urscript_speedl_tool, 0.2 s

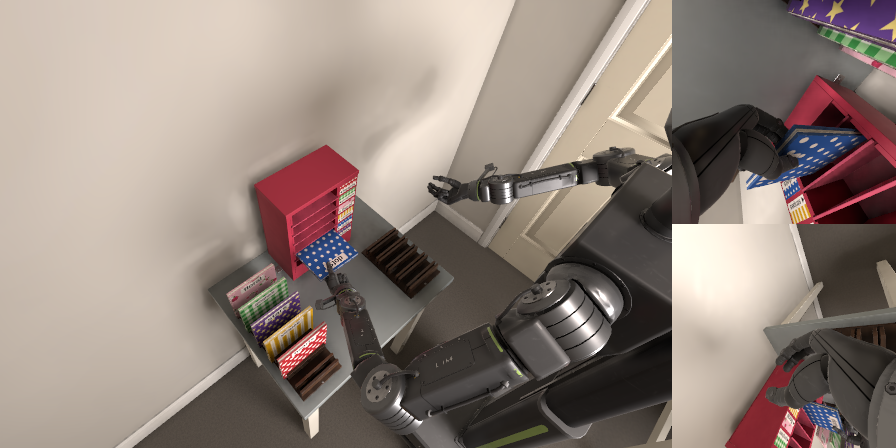R 344 844 813, -91 -14 39, -10 99 11, 29, tips 13 18 105, 20 61 106, 5 60 105, -8 33 55, -18 32 50. L 14 953 559, -30 -11 95, -3 -99 -13, 6, tips 13 -27 104, 23 -45 104, 7 -47 105, -8 -34 48, -17 -32 45. Base. Camera 1076, 3 80 60, 100 -4 0

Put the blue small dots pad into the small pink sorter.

speedl(in_tool([0.000, 0.000, 0.000, 0.00, 0.00, 0.00]), a=5) # right
rq_move(162) # right
set_thumb([0.000, 0.000, 0.000]) # right
set_index([0.000, 0.000, 0.000]) # right
set_middle([0.000, 0.000, 0.000]) # right
set_ring([0.000, 0.000, 0.000]) # right
set_little([0.000, 0.000, 0.000]) # right
speedl(in_tool([0.028, -0.006, 0.055, 0.00, 0.00, 0.00]), a=5) # left
rq_move(255) # left
set_thumb([0.000, 0.000, 0.000]) # left
set_index([0.000, 0.000, 0.000]) # left
set_middle([0.000, 0.000, 0.000]) # left
set_ring([0.000, 0.000, 0.000]) # left
set_little([0.000, 0.000, 0.000]) # left
set_base([0.000, 0.000, 0.00])
